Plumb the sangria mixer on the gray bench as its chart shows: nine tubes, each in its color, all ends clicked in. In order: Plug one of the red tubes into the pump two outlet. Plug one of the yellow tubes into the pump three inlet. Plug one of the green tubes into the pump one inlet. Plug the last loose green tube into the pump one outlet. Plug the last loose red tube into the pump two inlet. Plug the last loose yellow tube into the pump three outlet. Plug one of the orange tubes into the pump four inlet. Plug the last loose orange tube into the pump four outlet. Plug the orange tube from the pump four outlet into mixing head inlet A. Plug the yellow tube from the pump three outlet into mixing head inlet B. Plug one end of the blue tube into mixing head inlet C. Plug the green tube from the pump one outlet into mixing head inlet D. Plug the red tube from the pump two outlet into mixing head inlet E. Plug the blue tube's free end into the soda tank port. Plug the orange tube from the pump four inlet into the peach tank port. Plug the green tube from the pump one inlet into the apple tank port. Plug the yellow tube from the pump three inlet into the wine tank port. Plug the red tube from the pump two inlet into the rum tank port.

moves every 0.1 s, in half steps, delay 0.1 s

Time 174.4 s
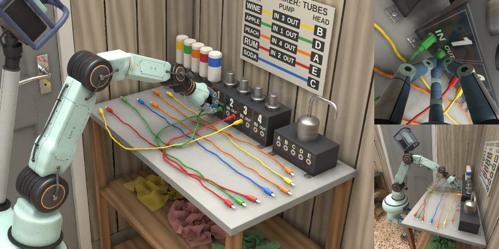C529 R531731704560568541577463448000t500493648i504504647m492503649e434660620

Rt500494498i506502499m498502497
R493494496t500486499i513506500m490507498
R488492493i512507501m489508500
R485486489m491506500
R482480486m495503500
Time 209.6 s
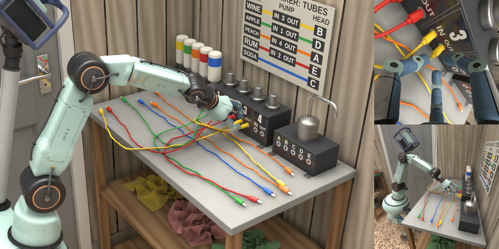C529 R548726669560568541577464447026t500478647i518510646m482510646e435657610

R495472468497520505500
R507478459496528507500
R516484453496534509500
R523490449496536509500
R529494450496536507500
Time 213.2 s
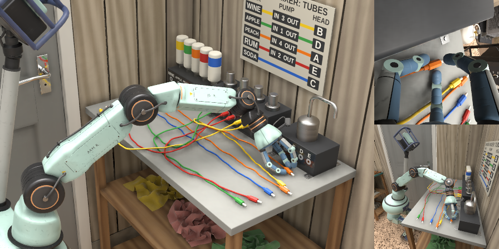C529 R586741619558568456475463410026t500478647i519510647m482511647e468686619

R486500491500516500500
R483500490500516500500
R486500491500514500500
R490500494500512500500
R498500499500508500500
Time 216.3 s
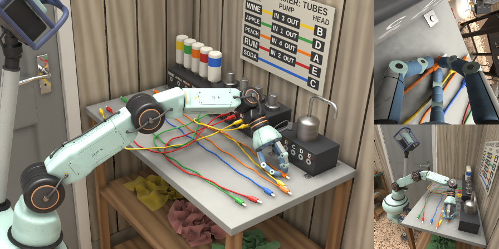C529 R581742615543568441449464422011t500486645i510506645m488509646e473695622

R500502498
R500494498i496498498m510491494
R500482500
R500470500t500506498i499500500m508492495
R500464500t500505498i501501501m506493496
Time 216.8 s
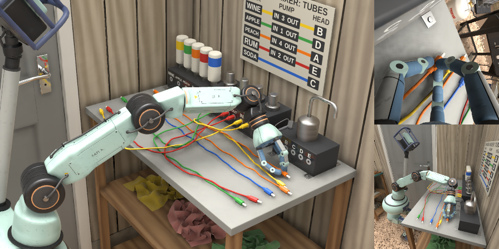C529 R581739615542568440449464422007t500487646i506503642m489509646e473695622

R500468500
R500478500
R502488500
hold
R500500500
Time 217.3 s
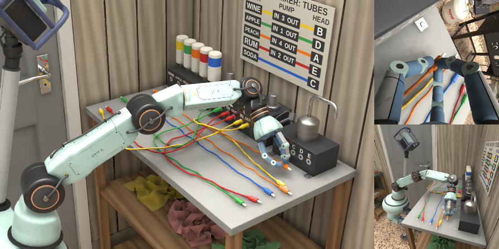C529 R581733615542568441449464422008t500486646i508504643m489510646e473695621

hold
R500498500
R498492499500494500500
R495486497500486500500
R489478496502476500500t500506497i499499499m506492496
R485476499504470499500
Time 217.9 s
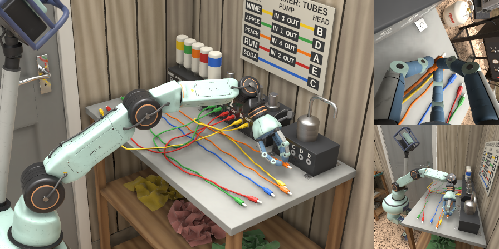C529 R581731615547568444455463419008t500486646i508504643m489510646e471690620

R480474503504468499500
R477476505504466501500m507491495
R471480509507464503500t500508497i498498499m508491495
R468484512509464502500t500508496i497498498m508490494
R467488516507464504500i497498499
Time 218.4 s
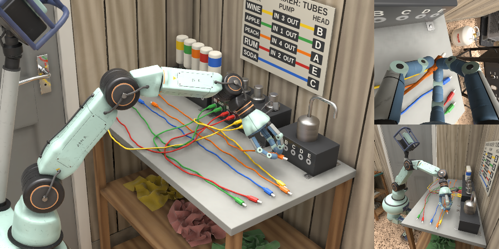C529 R575725617561570464483467407008t500487646i507503643m489509646e456671614

R466490520507464504500
R463494525507464504500i498499499
R462496529505464505500
R461500534505464505500
R462504538505466505500
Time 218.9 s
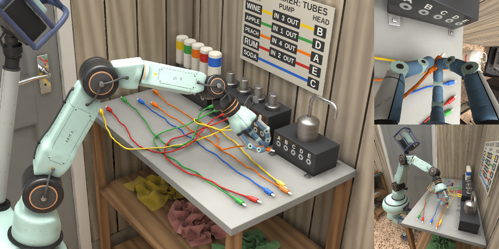C529 R565723625567574490517472406007t500487646i507503643m489509646e442660609

R460504540505464503500
R461506544504464501500
R464506547504464499500
R467508551503464497500
R471510550503464495500
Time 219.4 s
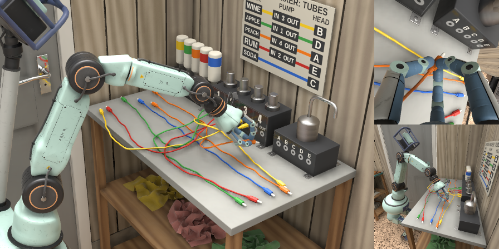C529 R555725637566574514547475415007t500487646i507503643m489509646e433655607

R476510549503466493500
R484510545503470493500
R490510543505472495500t500506497i502501501m504491496
R496512544505472495500
R504514544504472493500i501501501m505490496
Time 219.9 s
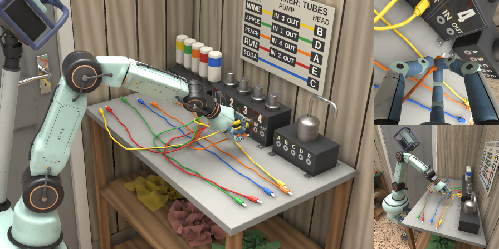C529 R550728650563570535568474431008t500487646i507503643m489509647e431654606

R514516544504476493500t500507497i499500500m507490495
R522516540505478495500t500506497i498500499m506491496
R522516532503482497500i499500500m504492497
R521512520502488500500t500505498i501501501m503492498
R512506509t500503499i503502502m502493498
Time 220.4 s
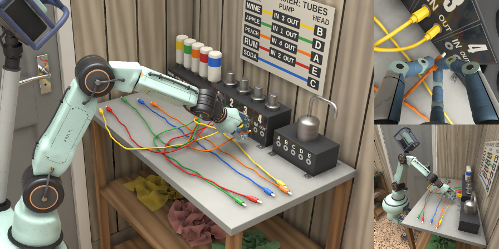C529 R554732661557566548579472445008t500487646i508504643m489509647e439658609

R505502503500498500500i502501501
Rm504494497
Rt500504498
hold
hold
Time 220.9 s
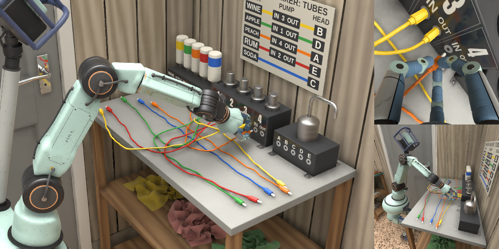C529 R555733662556566550580472446010t500486646i510505645m488509647e441660609

R508500506499496502500
R517500512495496503500
R517502512487498497500
R509500510481500488500
R504500507478500485500
